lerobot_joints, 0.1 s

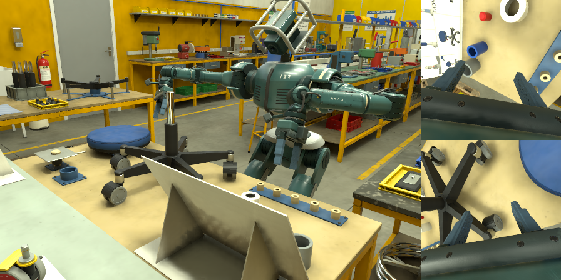R joints 104 94 -95 117 94 -65 -137, 431 -397 210, 49 22 -84, -24 -90 -37, 71. L joints 91 63 -84 107 70 -83 -45, 523 325 193, 42 12 -90, -91 2 -42, 90. Torso joints 290. Base. Camera 1350 792 556, -70 -65 -30, -69 73 1
{"right_j1.pos": 104.0, "right_j2.pos": 94.3, "right_j3.pos": -95.5, "right_j4.pos": 117.0, "right_j5.pos": 93.6, "right_j6.pos": -65.4, "right_j7.pos": -137.4, "right_grip.pos": 65, "left_j1.pos": 90.5, "left_j2.pos": 62.6, "left_j3.pos": -84.0, "left_j4.pos": 107.0, "left_j5.pos": 69.8, "left_j6.pos": -83.3, "left_j7.pos": -45.0, "left_grip.pos": 81, "t1.pos": 289.7, "forward.pos": 0.0, "left.pos": 0.0, "turn_left.pos": 0.0}

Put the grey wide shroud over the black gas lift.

{"right_j1.pos": 102.5, "right_j2.pos": 100.7, "right_j3.pos": -97.8, "right_j4.pos": 120.1, "right_j5.pos": 95.0, "right_j6.pos": -50.6, "right_j7.pos": -142.1, "right_grip.pos": 65, "left_j1.pos": 88.4, "left_j2.pos": 64.8, "left_j3.pos": -85.9, "left_j4.pos": 105.4, "left_j5.pos": 64.2, "left_j6.pos": -76.0, "left_j7.pos": -61.3, "left_grip.pos": 81, "t1.pos": 289.7, "forward.pos": 0.0, "left.pos": -0.1, "turn_left.pos": 0.0}
